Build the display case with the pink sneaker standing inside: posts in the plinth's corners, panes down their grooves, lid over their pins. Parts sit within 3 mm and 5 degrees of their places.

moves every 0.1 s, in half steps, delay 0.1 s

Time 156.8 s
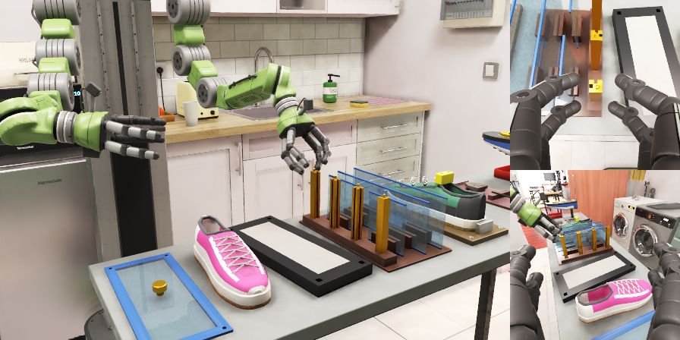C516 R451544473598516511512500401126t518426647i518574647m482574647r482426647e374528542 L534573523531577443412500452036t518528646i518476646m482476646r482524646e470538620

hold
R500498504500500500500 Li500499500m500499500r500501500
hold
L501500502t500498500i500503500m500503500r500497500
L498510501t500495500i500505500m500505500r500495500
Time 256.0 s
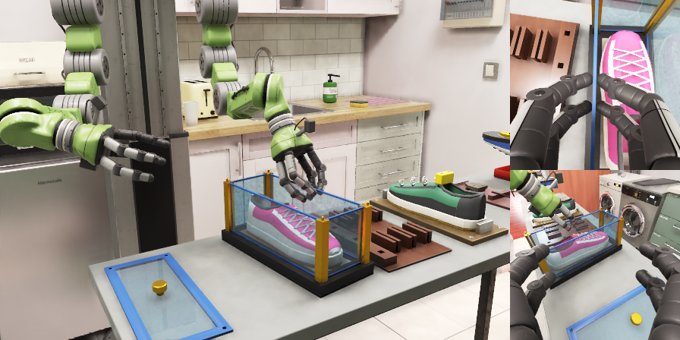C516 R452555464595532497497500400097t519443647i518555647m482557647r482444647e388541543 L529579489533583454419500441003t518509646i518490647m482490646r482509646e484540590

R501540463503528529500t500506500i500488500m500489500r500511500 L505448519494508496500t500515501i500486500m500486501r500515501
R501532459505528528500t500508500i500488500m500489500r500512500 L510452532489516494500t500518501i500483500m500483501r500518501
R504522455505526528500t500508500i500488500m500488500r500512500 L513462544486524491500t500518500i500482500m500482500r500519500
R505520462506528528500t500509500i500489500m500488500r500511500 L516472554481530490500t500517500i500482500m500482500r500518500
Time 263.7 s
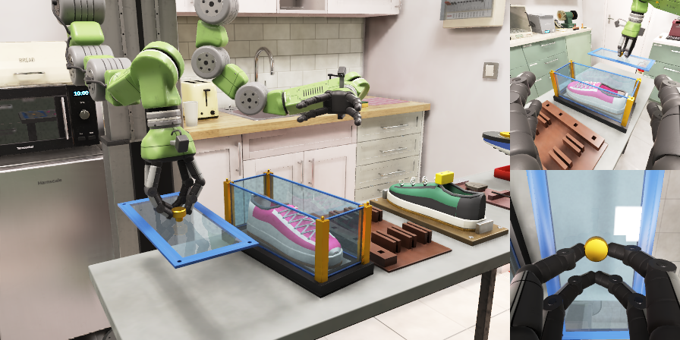C516 R463571452507599488414500449019t519484646i518520646m482505645r482495645e417519525 L547545540457516411410500544126t518574647i518426646m482426646r482574646e499543614

R552442534
R563462542500496500500
R573484549500496500500
R578494551500496500500
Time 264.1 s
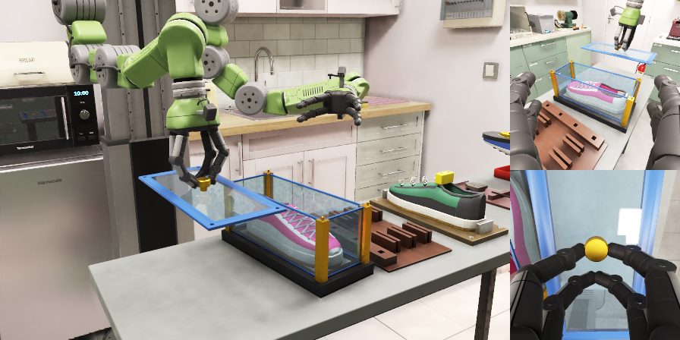C516 R475561460507599489415500447019t519484645i518520646m482505645r482495645e422513526 L547545540457516411410500544126t518574647i518426646m482426646r482574646e499543614

R581498554499496498500
R581498554499496498500
R580498553499496498500
R578498551501496497500e547486512 Le502498499
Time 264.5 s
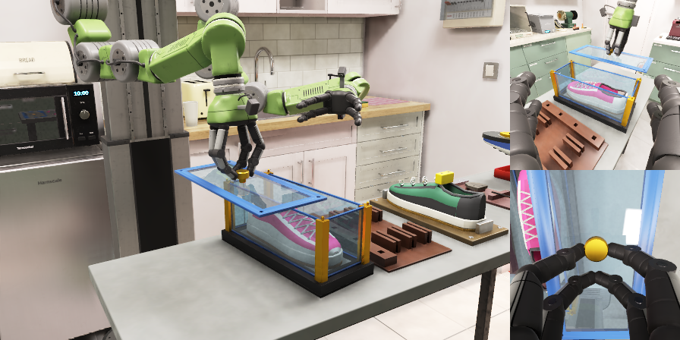C516 R493561470507599489417500445019t519484645i518520646m482505645r482495645e431510530 L547545540457516411410500544126t518574647i518426646m482426646r482574646e499543614

R576498552502496499500e547486512 Le502496499
R572498547499496498500e546480512
R558500540499496498500e539480511
R545502532499496498500
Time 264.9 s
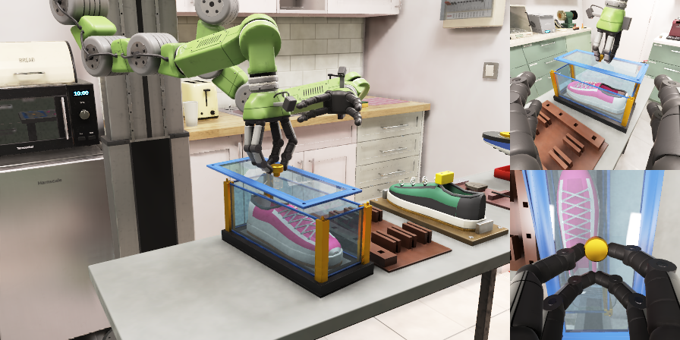C516 R509562480508599490418500442019t519484645i518520646m482505645r482495645e441506532 L547545540457516411410500544126t518574647i518426646m482426646r482574646e499542614

R528502521
R513500512
R502500506
hold
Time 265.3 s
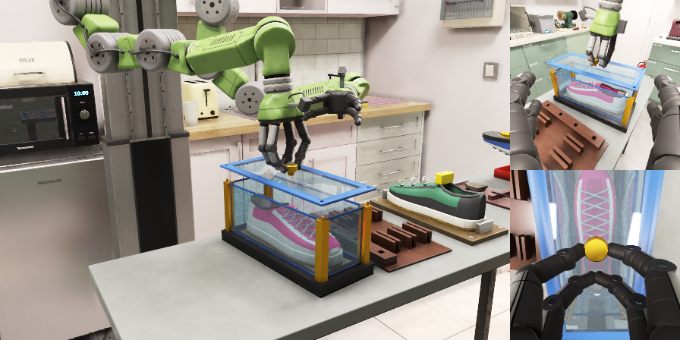C516 R515563484508599490419501441019t519484645i518520646m482505645r482495645e446504534 L547545540457516411410500544126t518574647i518426646m482426646r482574646e499542614

hold
hold
hold
hold
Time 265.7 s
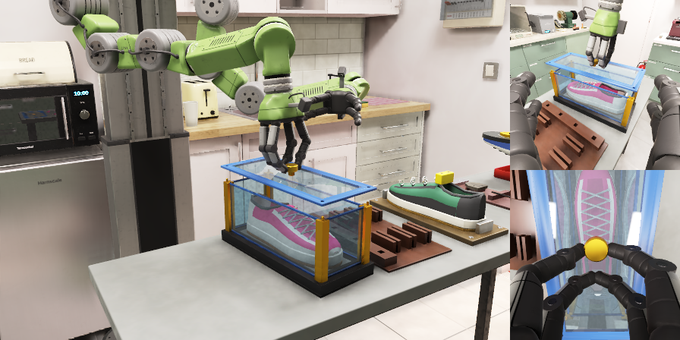C516 R515563484508599490419501441019t519484645i518520646m482505645r482495645e446504534 L547545540457516411410500544126t518574647i518426646m482426646r482574646e499542614

hold
R494496500
hold
hold
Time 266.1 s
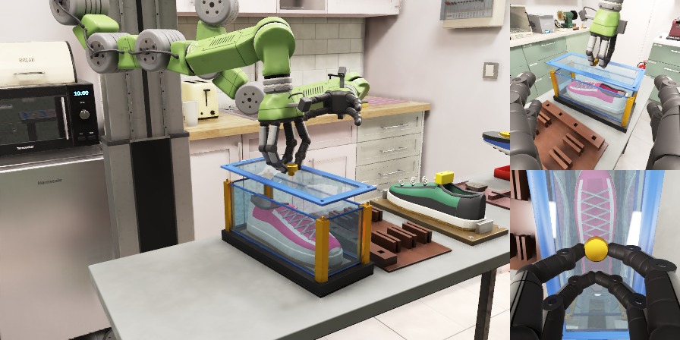C516 R515563484508599490419501441019t519484645i518520646m482505645r482495645e445504534 L547545540457516411410500544126t518574647i518426646m482426646r482574646e499542614

hold
R497506503
R498516505
R498522505500498500500
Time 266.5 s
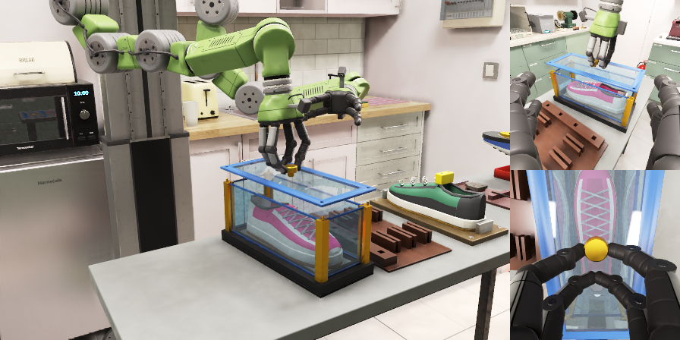C516 R515564484508599490419501441019t519484645i518520646m482505645r482495645e445504534 L547545540457516411410500544126t518574647i518426646m482426646r482574646e499542614

R498520505
R497518503
R496514501
R496512501
